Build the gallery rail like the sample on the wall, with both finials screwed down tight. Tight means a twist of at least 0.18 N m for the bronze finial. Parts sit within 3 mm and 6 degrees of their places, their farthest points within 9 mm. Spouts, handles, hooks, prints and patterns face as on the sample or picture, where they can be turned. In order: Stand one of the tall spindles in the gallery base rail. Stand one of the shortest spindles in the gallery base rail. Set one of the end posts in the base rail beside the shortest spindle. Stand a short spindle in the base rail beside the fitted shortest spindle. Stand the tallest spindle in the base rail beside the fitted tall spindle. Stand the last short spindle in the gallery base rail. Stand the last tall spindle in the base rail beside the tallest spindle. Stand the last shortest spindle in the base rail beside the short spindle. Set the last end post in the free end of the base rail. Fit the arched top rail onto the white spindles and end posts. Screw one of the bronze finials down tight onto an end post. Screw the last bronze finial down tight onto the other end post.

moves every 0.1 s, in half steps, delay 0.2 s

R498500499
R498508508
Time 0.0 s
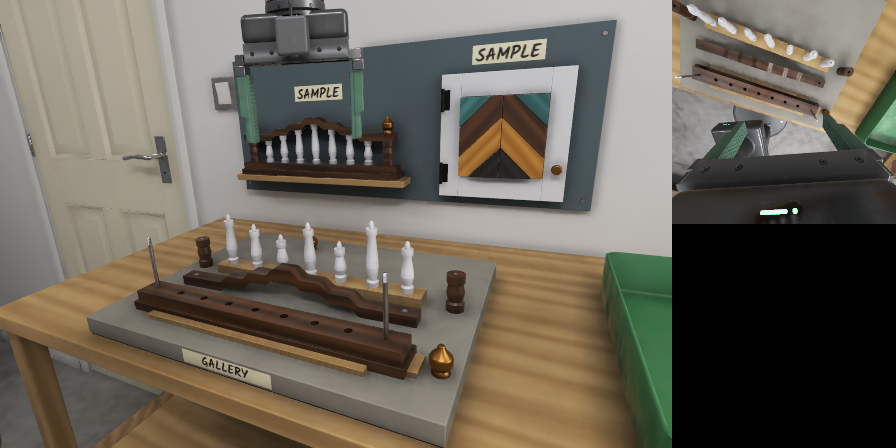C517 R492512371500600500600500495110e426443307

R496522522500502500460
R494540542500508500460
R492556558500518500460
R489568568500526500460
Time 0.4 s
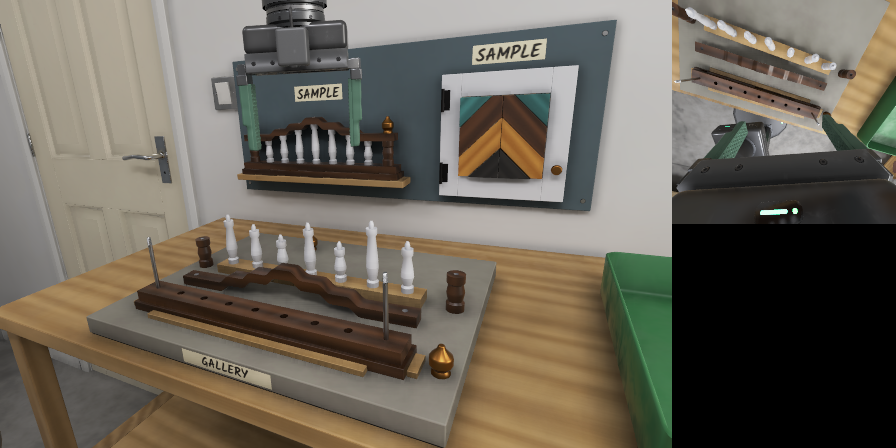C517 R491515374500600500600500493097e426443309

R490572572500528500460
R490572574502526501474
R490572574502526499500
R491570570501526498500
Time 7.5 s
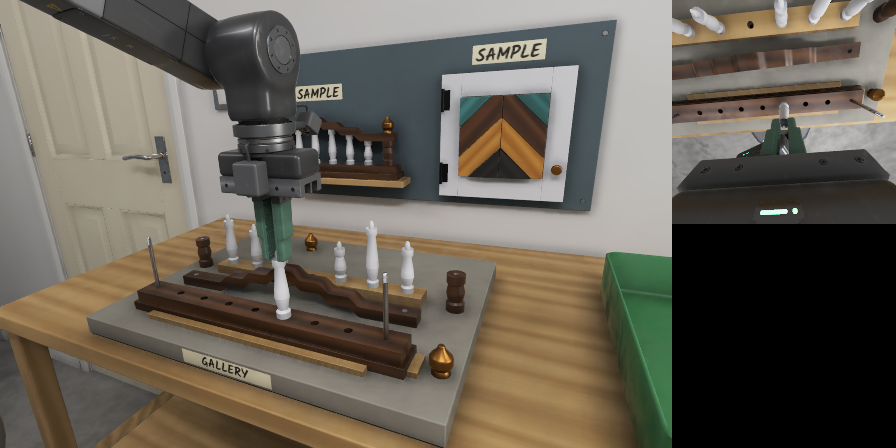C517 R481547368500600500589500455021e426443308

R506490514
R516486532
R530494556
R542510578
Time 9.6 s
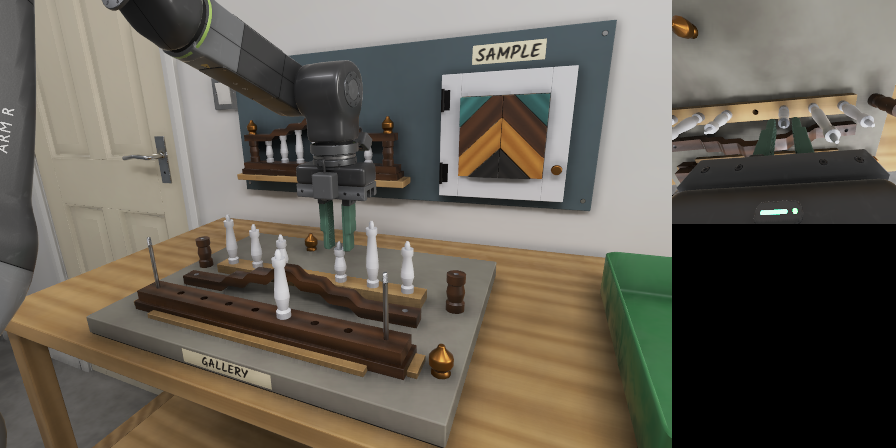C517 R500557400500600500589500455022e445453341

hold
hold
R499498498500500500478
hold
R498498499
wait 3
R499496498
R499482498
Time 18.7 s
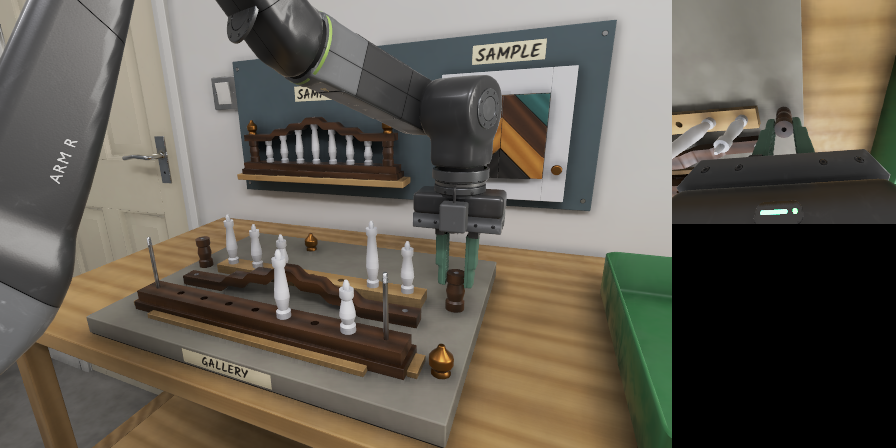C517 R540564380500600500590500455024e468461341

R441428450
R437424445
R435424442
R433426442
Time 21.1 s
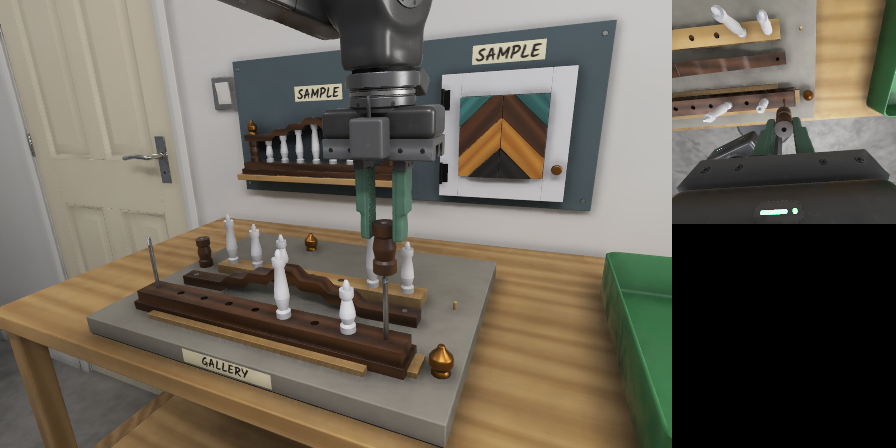C517 R512537352500600500590500455024e435444313

hold
hold
R498518499
R498538499
R499554502
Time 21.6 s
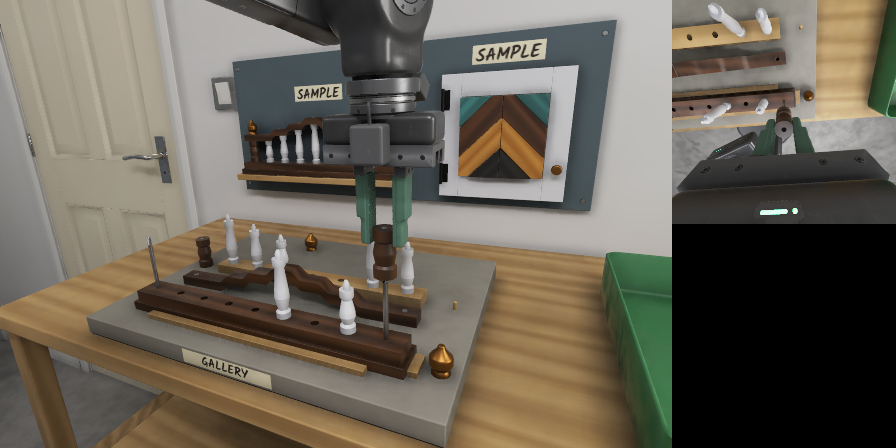C517 R512538352500600500590500455024e436444313

R499574502
R499576502
R498554499
R498534499
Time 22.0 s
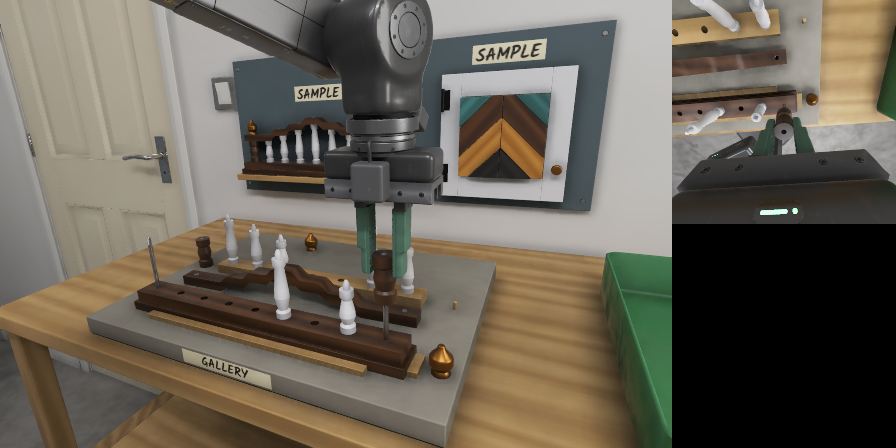C517 R512549352500600500590500455024e440445316

R498518499
R498508499
hold
hold
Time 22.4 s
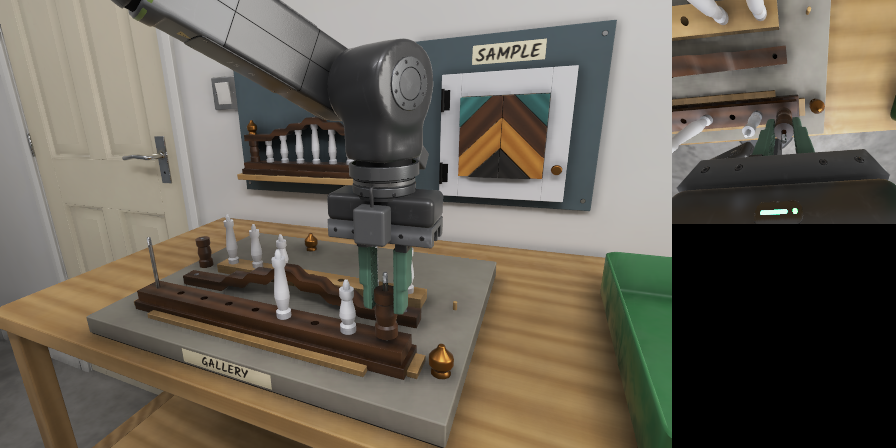C517 R512558352500600500590500455024e443446319

hold
R498498499500500500512
hold
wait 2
R498490499
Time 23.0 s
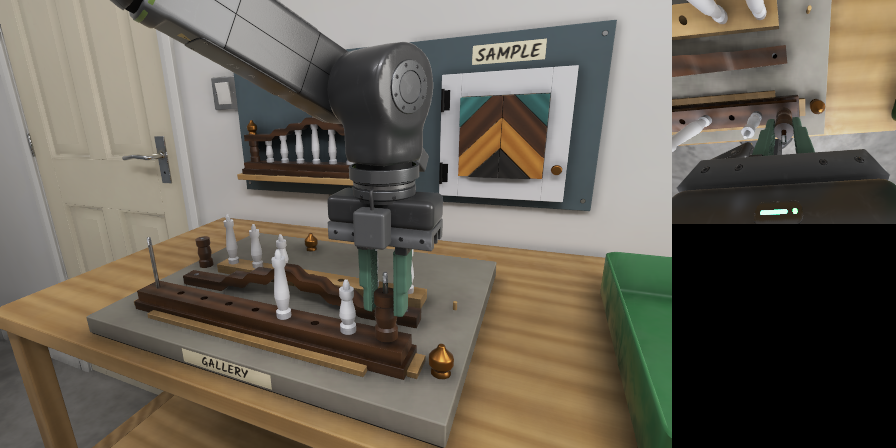C517 R512558352500600500590500455032e444447319

R498472499
R502452509500500500486
R505440526
R512452553
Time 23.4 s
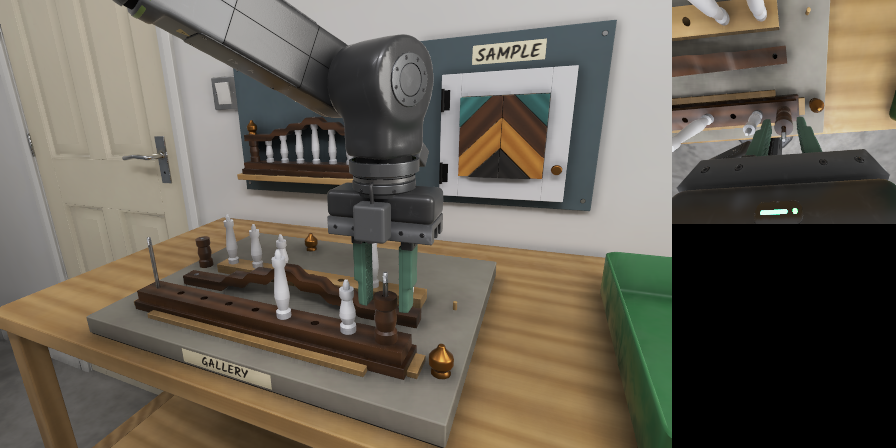C517 R512555352500600500590500455036e442446318

R521482579
R528504593
R529512597
R528514593
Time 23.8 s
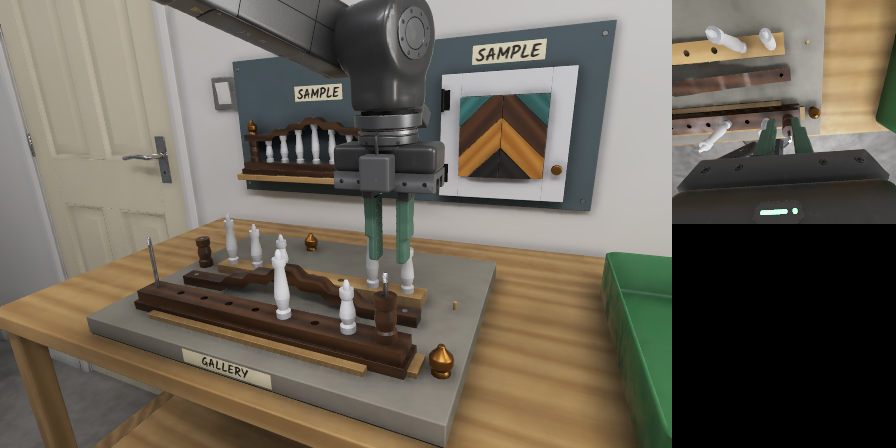C517 R515546363500600500590500455022e444447321

R529516587
R525520565
R514524533
R503520511
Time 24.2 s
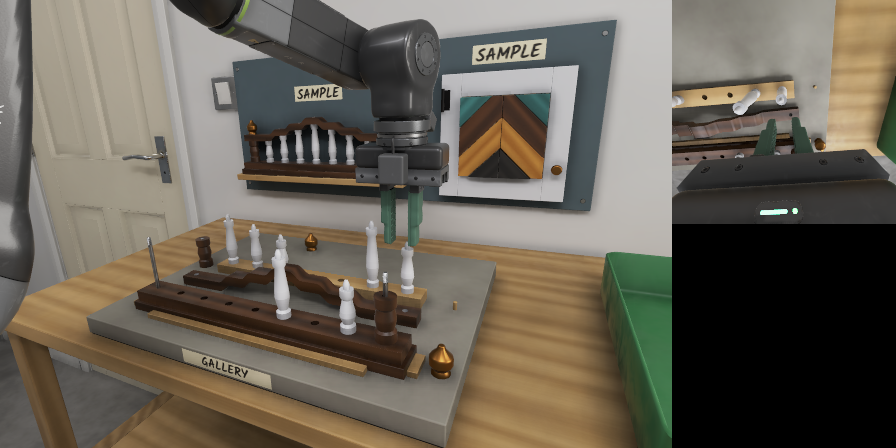C517 R522549383499600499590500455022e453453335

hold
hold
R499498498
hold
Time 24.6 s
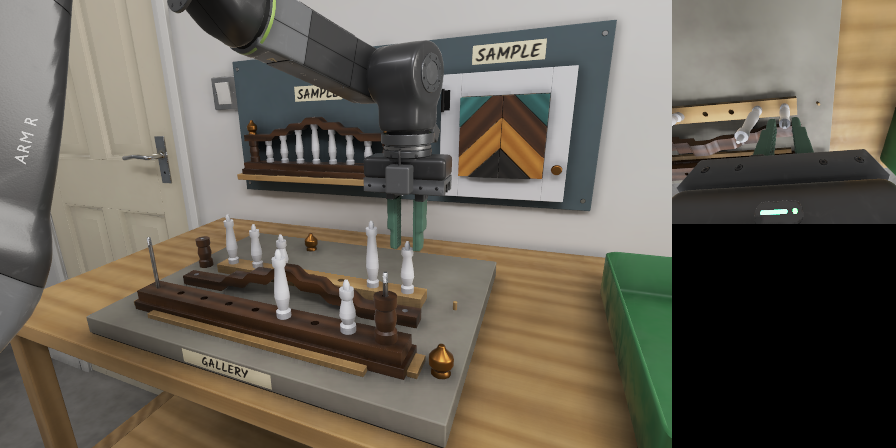C517 R524554388499600500590500455022e456455339

hold
hold
R499498498
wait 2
R497498497
hold
R498498499500500500478
R498498499
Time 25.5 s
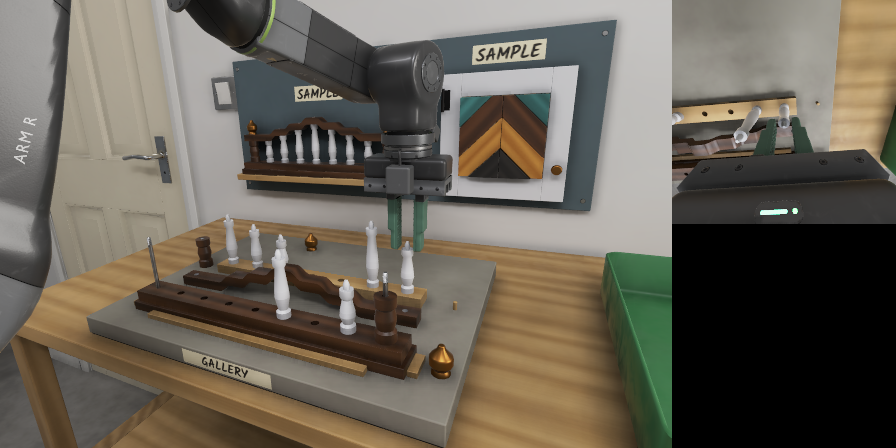C517 R524554388500600500590500455022e456455339

hold
hold
hold
hold
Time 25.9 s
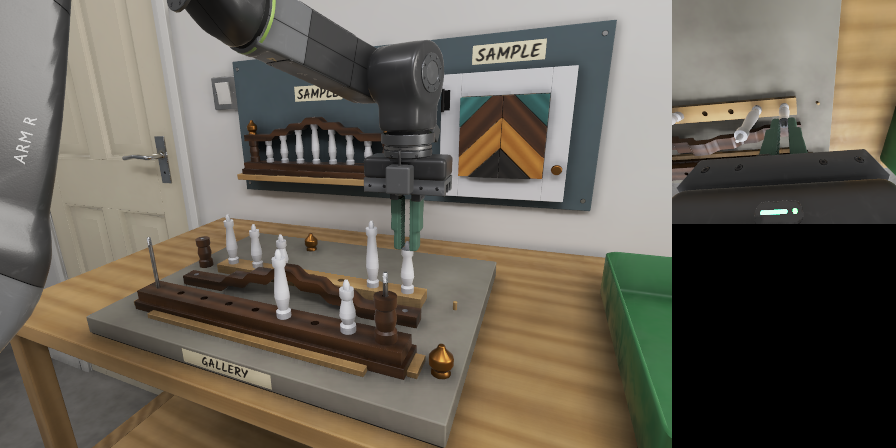C517 R524554388499600500590500455007e456455339

R499496498
R499482498
R495470496
R474470480
R450478463
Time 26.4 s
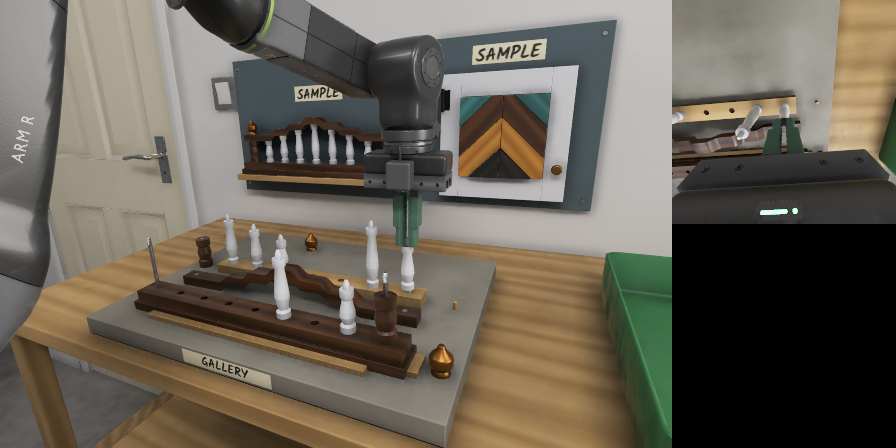C517 R524551388500600500590500455006e456455338

R433480450
R423484441
R420486438
R420486438
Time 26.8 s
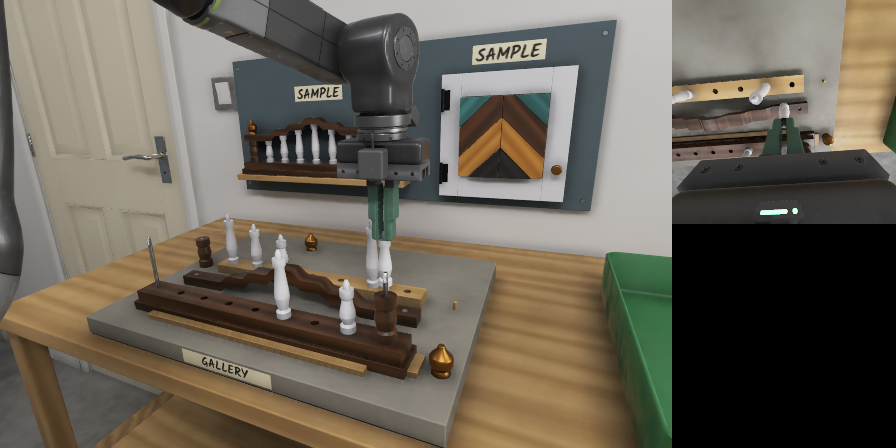C517 R513547380500600500590500455006e448450331

R423486441
R428488445
R449500461
R472508480
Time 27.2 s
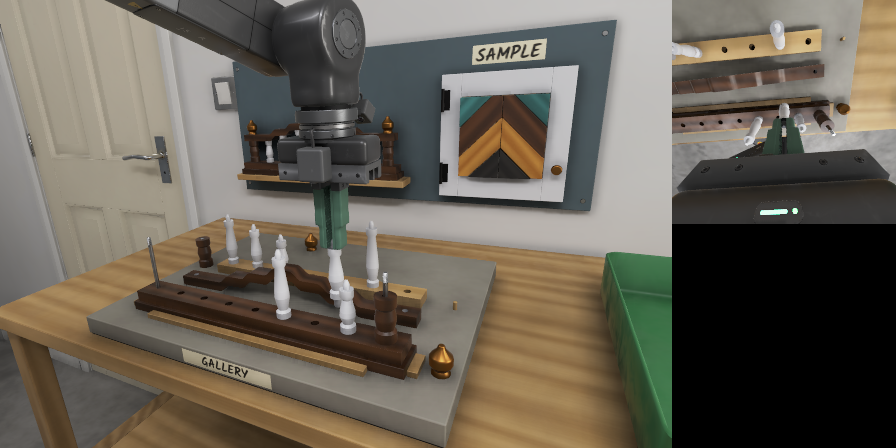C517 R496544366500600500590500455006e433444316

R490508493
hold
hold
hold
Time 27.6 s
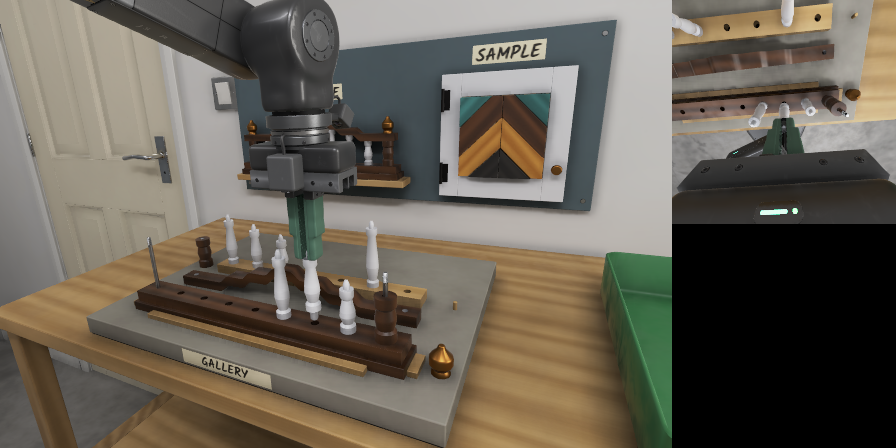C517 R491545362500600500590500455006e428443310

hold
hold
R499500502
hold
R499500502
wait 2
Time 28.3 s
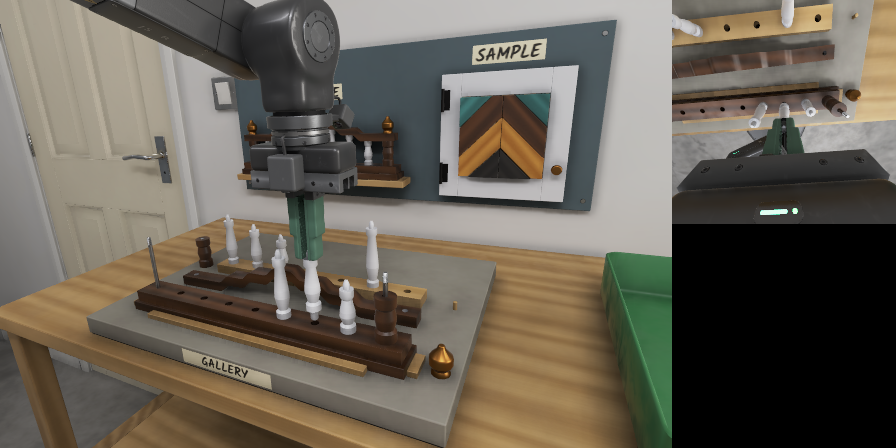C517 R491545363499600500590500455006e428443310

R498502499
R498506499
R498510499
R498514499
R501518498
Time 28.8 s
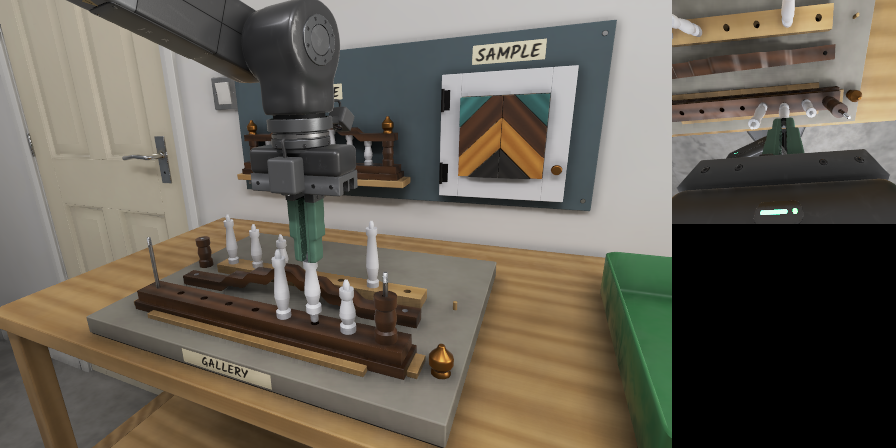C517 R491546363499600500590500455006e429443310

R501522498
R498524499
R498524499
R498518499
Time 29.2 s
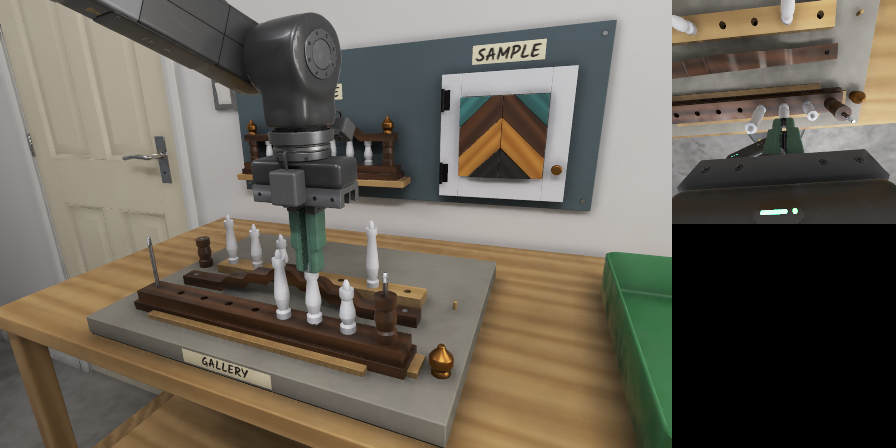C517 R491550362499600500590501455006e430444312

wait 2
R498508499
R498498499498500499516
R498496499
R499496498500500500500
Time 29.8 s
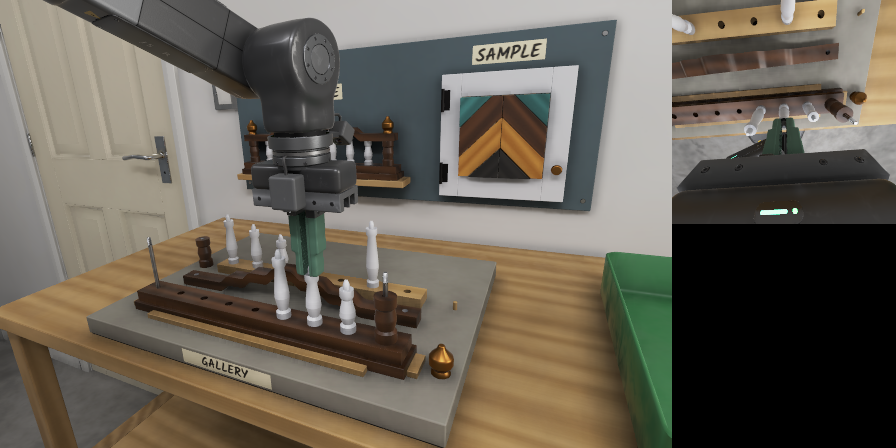C517 R491550362500600500590500456006e430444312

hold
hold
hold
R501498502
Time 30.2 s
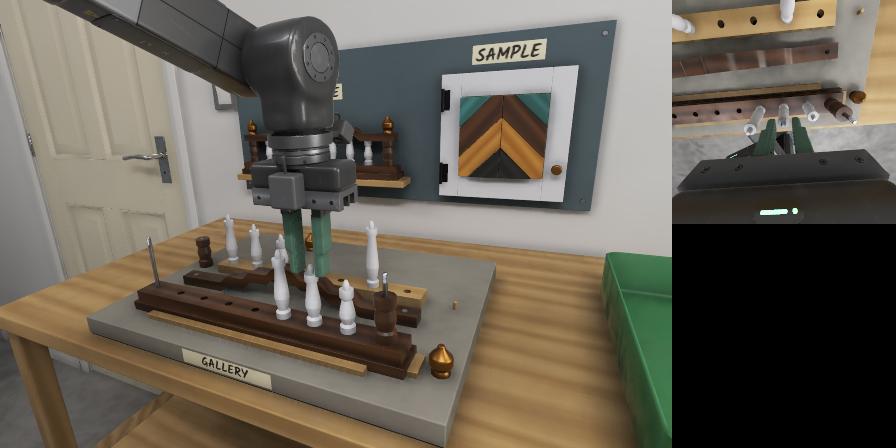C517 R491550362500600500590500455022e430444312

R508494515
R517490530
R533488553
R548486574
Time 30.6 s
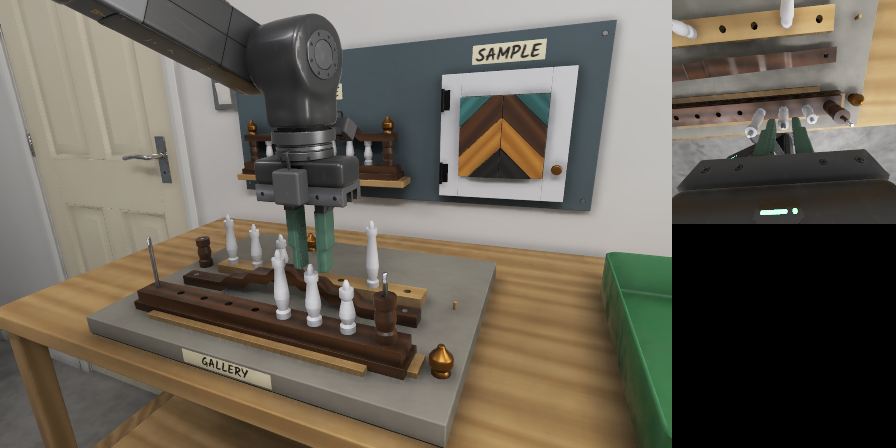C517 R493549364500600500590500456022e430444313

R555488584
R555486584
R552486581
R546490573
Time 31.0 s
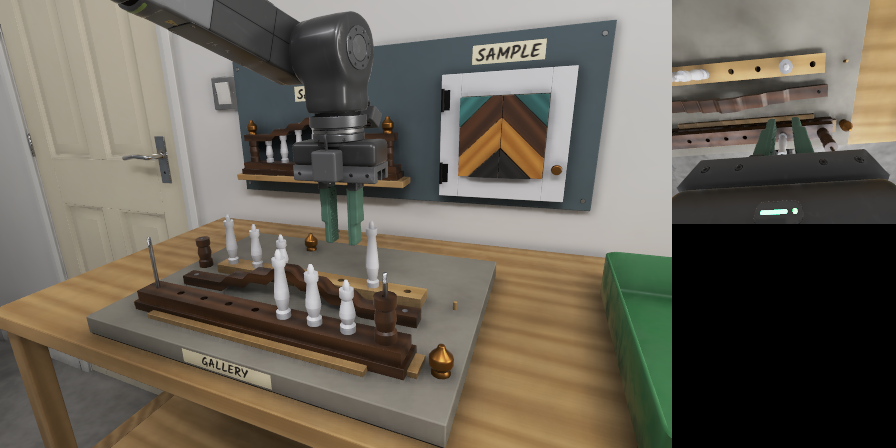C517 R503546380500600500590500456022e439447324

R530504550
R512516522
R503512505
hold
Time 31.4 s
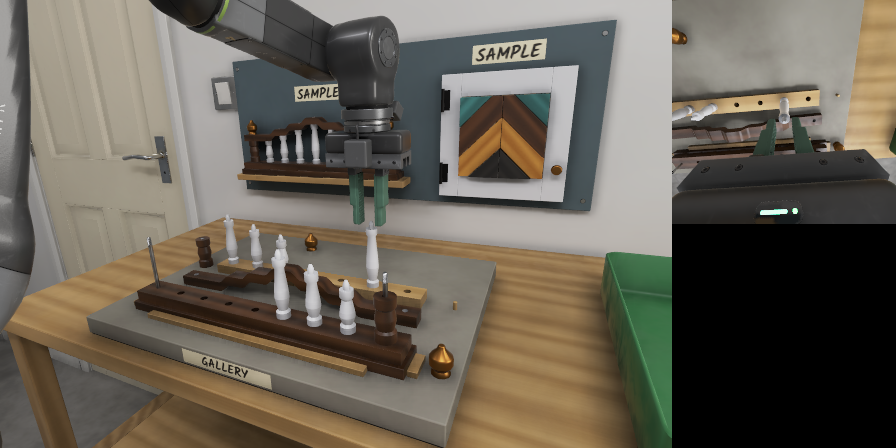C517 R512546394500600499590500455022e448452336

hold
hold
hold
hold
R497498497
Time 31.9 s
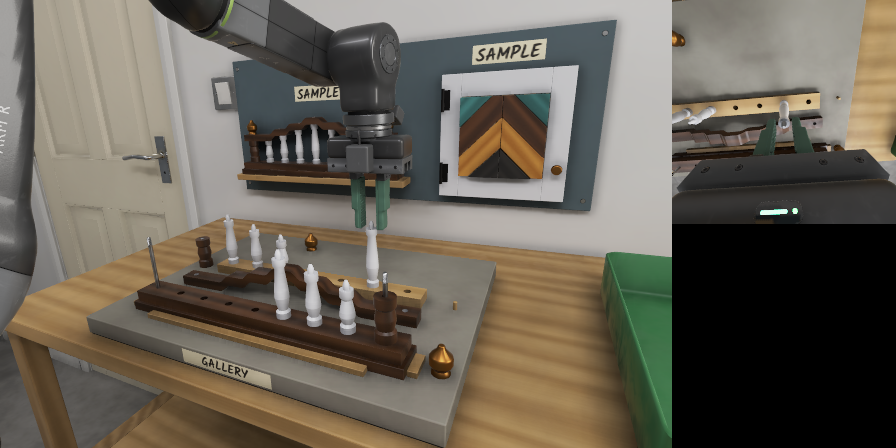C517 R512547394500600500590500456022e448452337

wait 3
R499498498500500500478
hold
R498498499
hold
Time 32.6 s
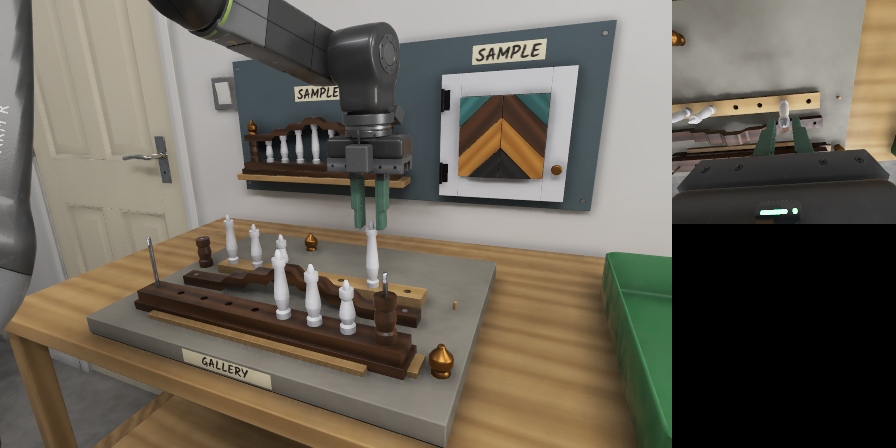C517 R512547394500600500590500456022e448452337

hold
hold
R499490498
R499476498
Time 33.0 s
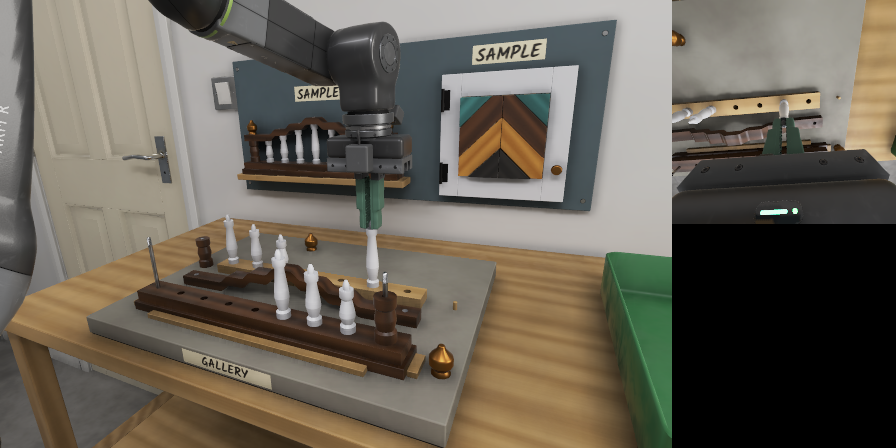C517 R512547394500600500590500456006e448452337

R494460492
R487446480
R470444465
R447454452
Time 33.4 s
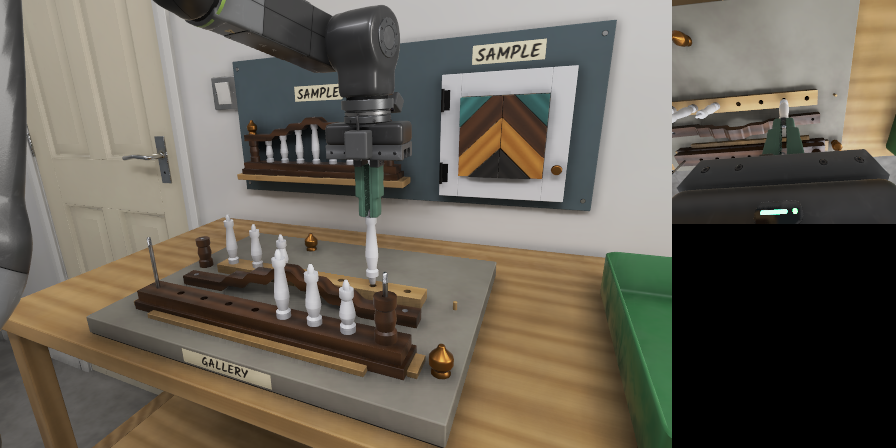C517 R511541393500600500590500456006e447451335

R427474450
R412494457
R406508463
R406510463
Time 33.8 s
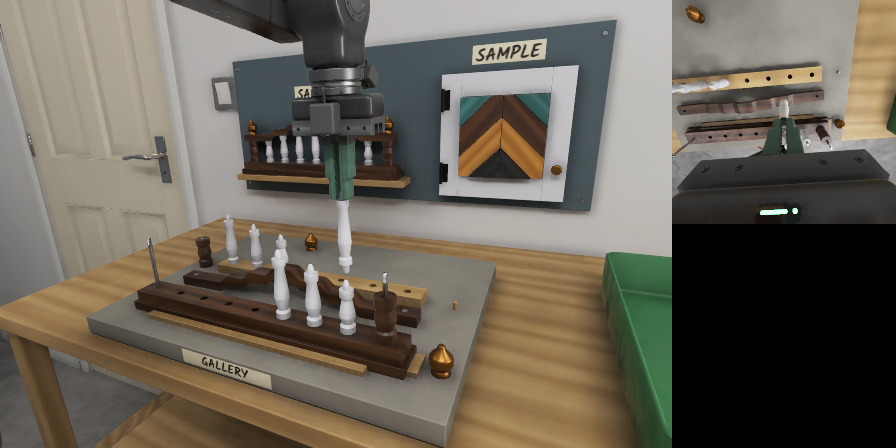C517 R499533383500600500590500455006e437446324

R408510464
R410510466
R427512473
R455516483
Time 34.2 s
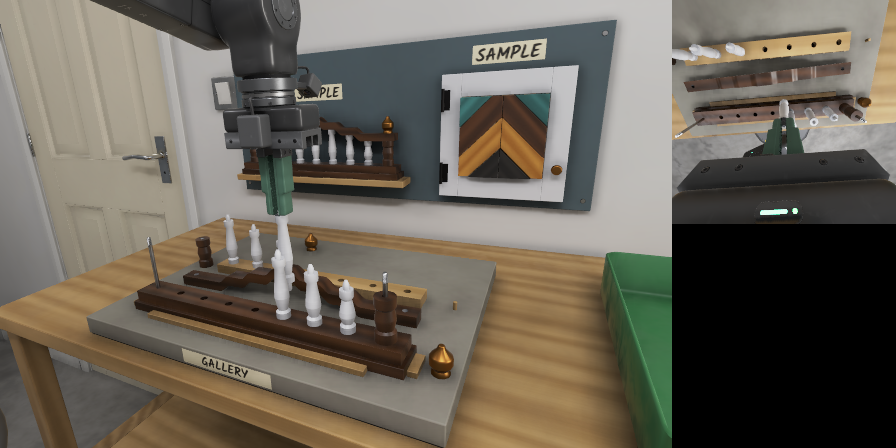C517 R479536376501600500590499455006e426443310

R479516492
hold
hold
hold
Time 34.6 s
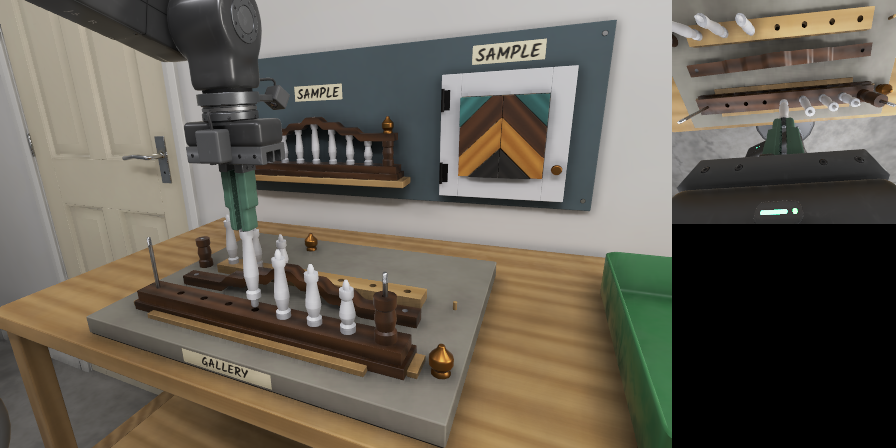C517 R471539372500600500590500456006e422443303

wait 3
R499500502
hold
hold
R500500500
hold
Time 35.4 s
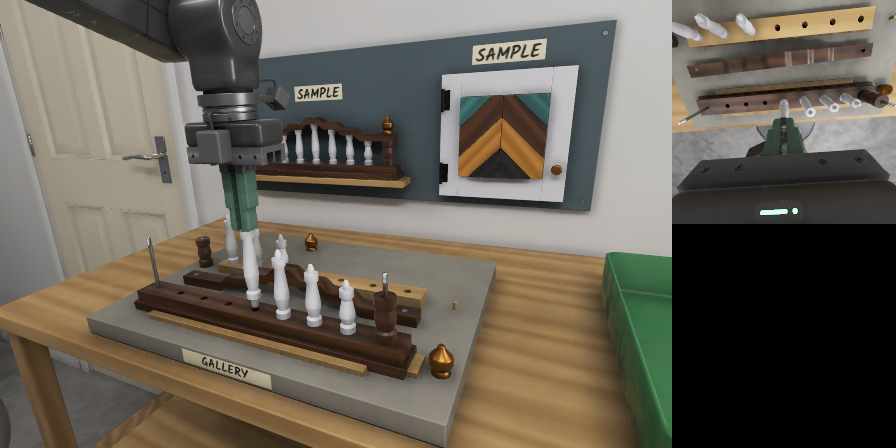C517 R471539373500600500590500456006e422443303

hold
R499504498
R499508498
R499512498
R498518499
R500522500
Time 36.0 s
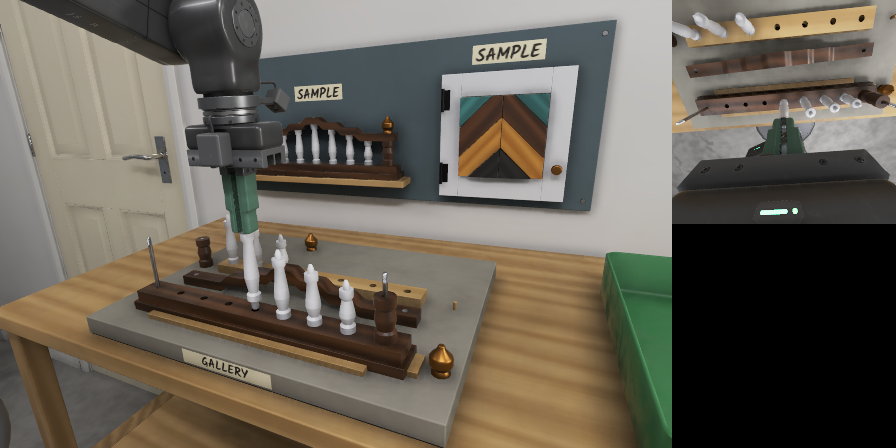C517 R471540373500600500590500456006e422443303

R500524500
R500526500
R500522500
R500520500
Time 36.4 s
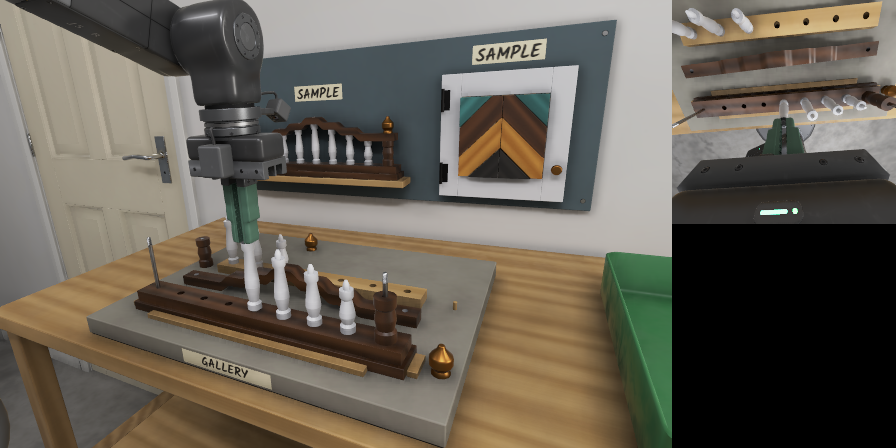C517 R471543373500600500590500456006e423443305

hold
hold
hold
R500508500
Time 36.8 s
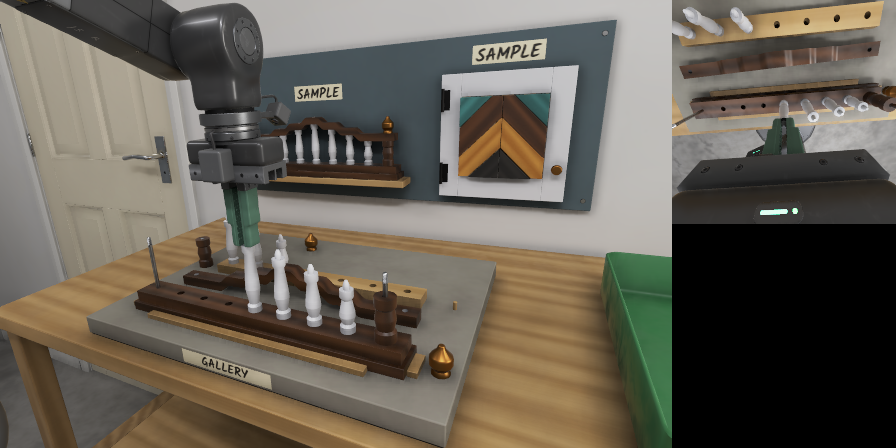C517 R471544373500600501590500456006e423443305

R498500499499500502516
R498498499
hold
hold
R500498500
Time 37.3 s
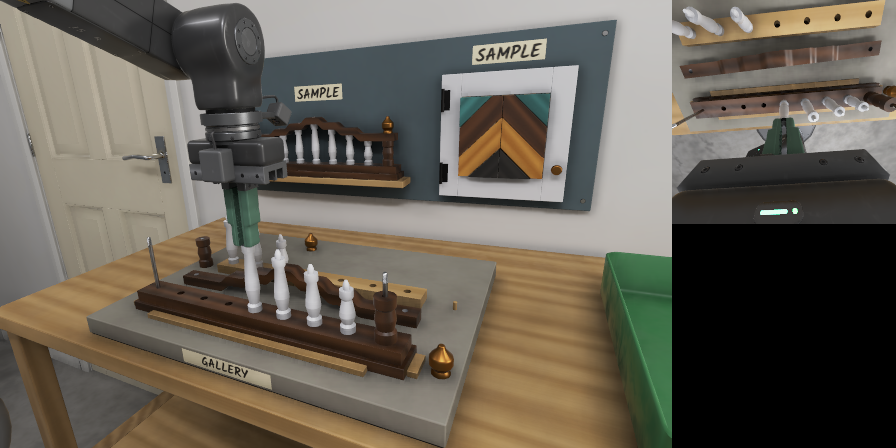C517 R471544373500600500590501456008e423443305

hold
R501498502
R506492514
R512486530
R508490560
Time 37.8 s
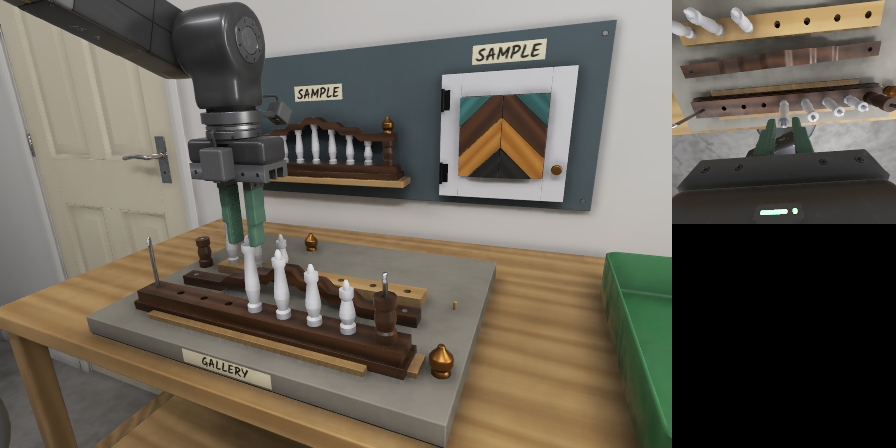C517 R471543373499600500590501456022e423443305

R498502587
R484512601
R474518601
R470520600
